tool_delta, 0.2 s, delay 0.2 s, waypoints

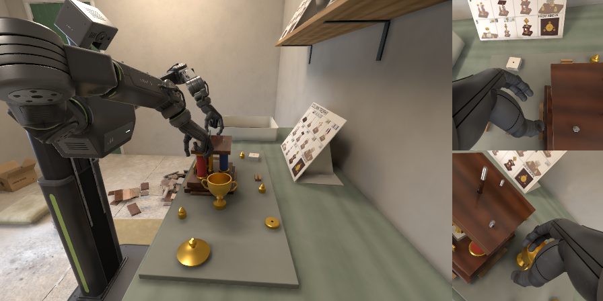R -94 257 609, -12 99 5, 99 11 11, 40, tips 13 13 105, 20 66 105, 5 66 105, -8 33 55, -18 33 50. L -56 255 851, -11 87 -48, -86 -32 -40, 40, tips 13 -13 104, 20 -65 105, 5 -66 105, -8 -33 56, -18 -32 50. Base. Camera 440, 0 37 93, 100 0 0

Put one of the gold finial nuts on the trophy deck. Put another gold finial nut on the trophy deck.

R439479549496492445501t500500500i500499500m501501500r500500499l500500500 L465372518535479468499t500500500m500500500r500500500l500500500 B501499500
